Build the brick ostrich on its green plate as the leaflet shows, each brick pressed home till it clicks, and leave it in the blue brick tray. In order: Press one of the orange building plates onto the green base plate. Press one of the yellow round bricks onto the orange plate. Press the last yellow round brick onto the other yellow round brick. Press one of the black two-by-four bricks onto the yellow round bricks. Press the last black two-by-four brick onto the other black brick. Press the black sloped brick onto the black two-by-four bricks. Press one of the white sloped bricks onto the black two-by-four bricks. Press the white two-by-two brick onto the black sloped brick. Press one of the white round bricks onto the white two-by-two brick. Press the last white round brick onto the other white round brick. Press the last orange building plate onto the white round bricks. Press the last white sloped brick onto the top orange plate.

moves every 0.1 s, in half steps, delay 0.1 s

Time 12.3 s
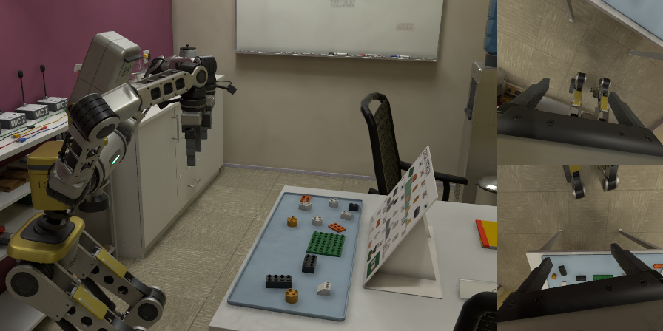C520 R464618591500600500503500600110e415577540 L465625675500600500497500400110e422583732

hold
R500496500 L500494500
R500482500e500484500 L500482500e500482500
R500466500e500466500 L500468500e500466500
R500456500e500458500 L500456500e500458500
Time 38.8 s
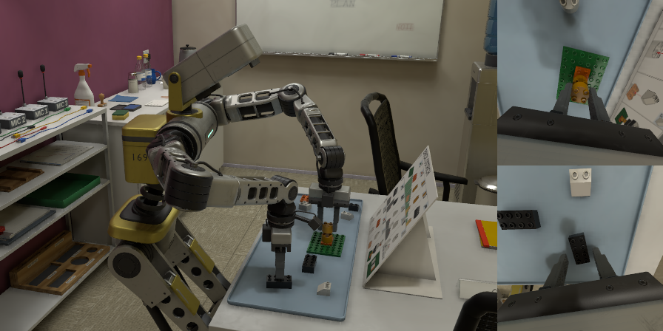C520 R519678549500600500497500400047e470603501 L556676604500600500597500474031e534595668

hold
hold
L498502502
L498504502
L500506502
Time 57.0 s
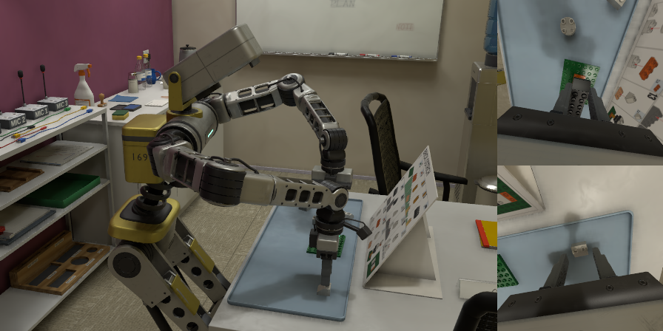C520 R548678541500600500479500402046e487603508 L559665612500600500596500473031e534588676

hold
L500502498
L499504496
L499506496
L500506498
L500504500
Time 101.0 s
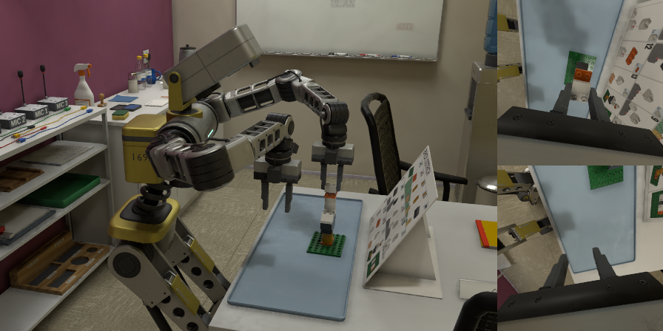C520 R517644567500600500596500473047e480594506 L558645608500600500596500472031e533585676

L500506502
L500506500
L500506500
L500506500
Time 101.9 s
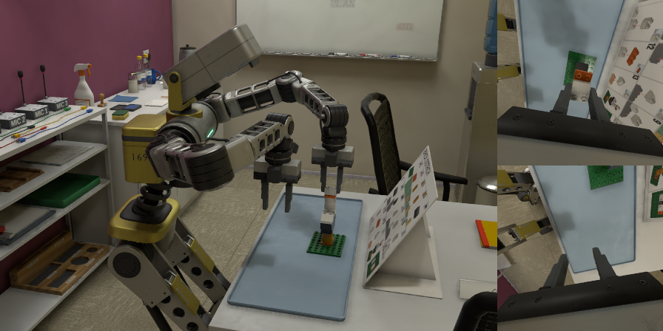C520 R517644567500600500596500473047e480594506 L558647608500600499596500472031e533586676

L500518500
L500514500498500500500
hold
hold
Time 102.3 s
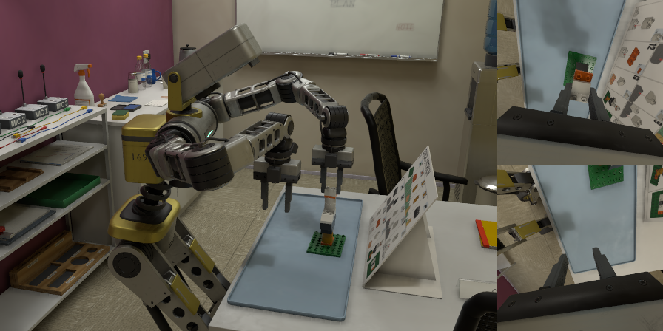C520 R517644567500600500596500473047e480594506 L558648608500600499596500472031e533586676

hold
L500508500502500500500
L500502500502500500515
L500500500
hold
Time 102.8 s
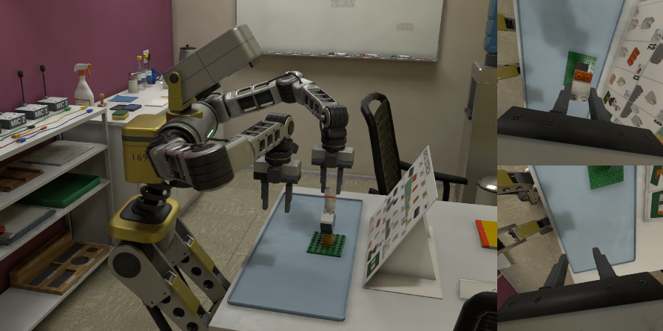C520 R517644567500600500596500473047e480594506 L558648608500600500596500472045e533586676

L500498500
L500496500
L501480504
L498464513
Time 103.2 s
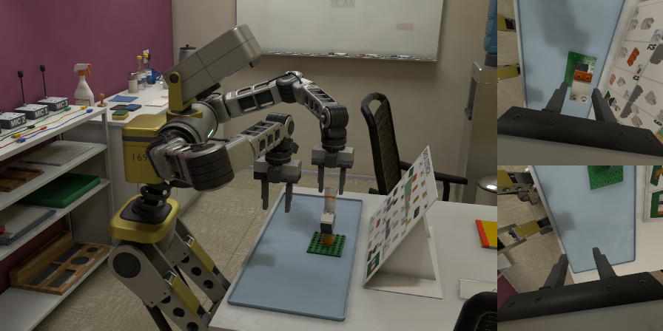C520 R517644567500600500596500473047e480594506 L558648608500600500596500472046e533586676

L498462539
L495466566
L492474583
L491482589e482484585
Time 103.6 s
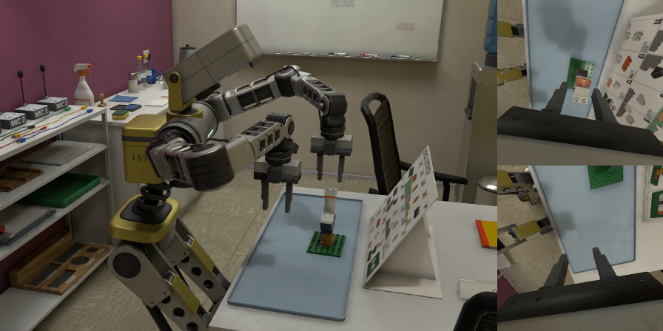C520 R517644567500600500596500473047e480594506 L557640617500600500596499472046e532582684

L491488589e478488582
L493488585
L494492573
L495494558
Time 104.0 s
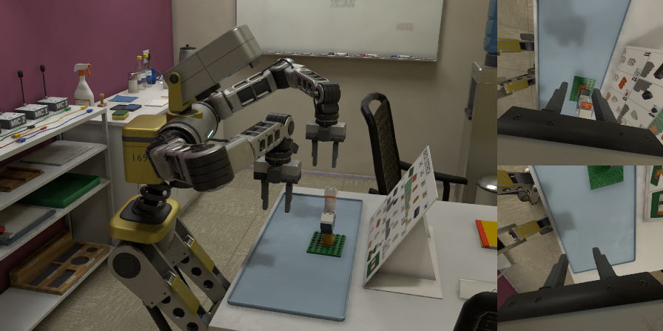C520 R517644567500600500596500473047e480594506 L555637636501600499596499472046e527580703

L496494542
L497496527
L498498513
hold
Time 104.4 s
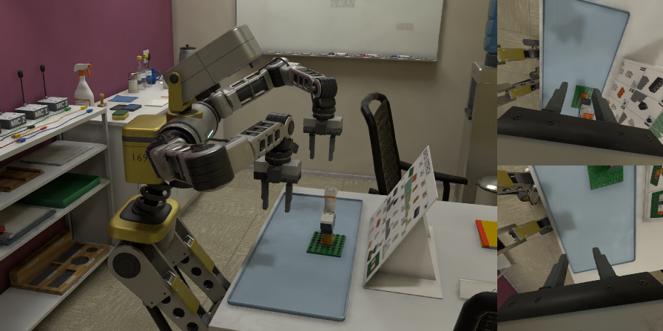C520 R517644567500600500596500473047e480594506 L555635646500600499596499472046e524580712

hold
hold
hold
hold
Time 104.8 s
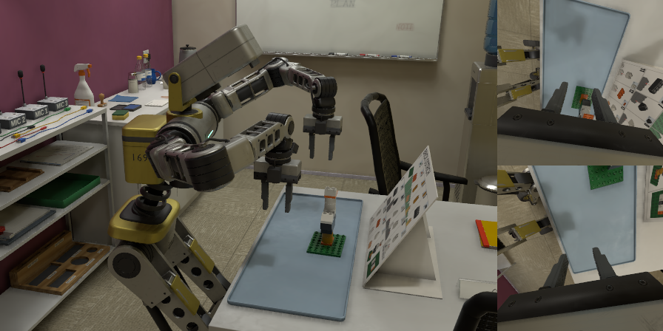C520 R517644567500600500596500473047e480594506 L555635646500600500596500472046e524580712

hold
hold
hold
hold
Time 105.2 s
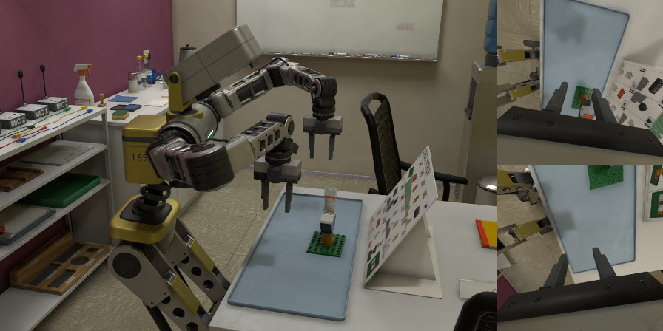C520 R517644567500600500596500473047e480594506 L555635646500600500596500472046e524580712

done
